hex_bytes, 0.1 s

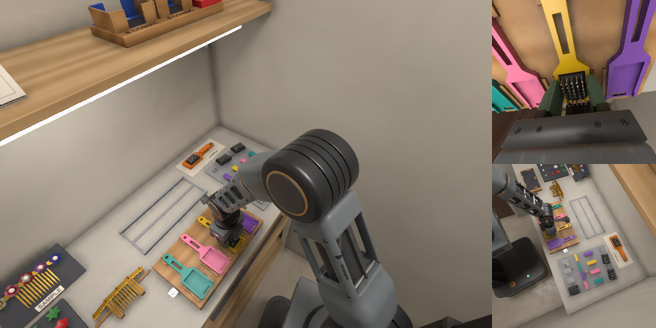R -51 709 355, -1 100 1, 57 0 82, 42. Base. Camera 759, 0 73 68, 100 -1 0

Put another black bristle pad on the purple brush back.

7FC81F78D8008008007DB800800800
